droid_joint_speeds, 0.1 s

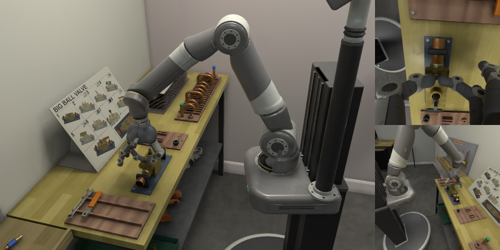R joints 13 20 4 111 -17 57 -8, 544 -81 87, 0 0 -100, 97 -26 0, 4, tips 0 -16 158, 30 95 176, 0 12 160, -30 95 176. Torso joints 666. Base. Camera 306 1044 932, 5 -85 -52, -100 -3 -4

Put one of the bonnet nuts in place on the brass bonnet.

[0.00, 0.03, 0.00, 0.00, 0.01, -0.03, 0.00, 1.00, 0.000, 0.000, 0.000, 0.000, 0.000, 0.000, 0.000, 0.000, 0.000, 0.000, 0.000, 0.000, 0.000, 0.000, 0.000, 0.00]
